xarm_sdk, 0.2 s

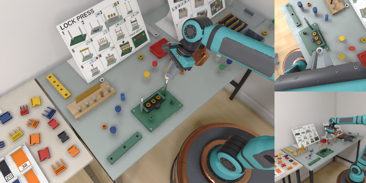R 463 -45 174, 21 29 -93, 81 -58 0, 21. Camera 304 525 949, 26 -47 -84, -88 -48 0
arm.set_servo_cartesian([463.2, -44.7, 173.9, 180.0, -21.0, 54.5])
arm.set_gripper_position(160)

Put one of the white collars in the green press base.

arm.set_servo_cartesian([463.4, -45.2, 165.8, 179.9, -21.0, 54.4])
arm.set_gripper_position(0)
